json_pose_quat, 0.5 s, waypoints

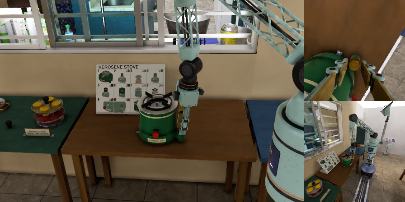R 497 -359 89, 13 -2 -99, -28 96 -5, 43. Base. Camera 439 1021 1041, 13 -86 -50, -99 -12 -5
{"arm": {"position": [0.497, -0.359, 0.089], "rotation": [0.063, -0.141, 0.988, -0.018], "gripper": 0.043}, "base": [0.000, 0.000, 0.000]}

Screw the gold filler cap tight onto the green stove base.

{"arm": {"position": [0.479, -0.355, 0.112], "rotation": [0.064, -0.140, 0.988, -0.019]}, "base": [0.000, 0.000, -0.001]}
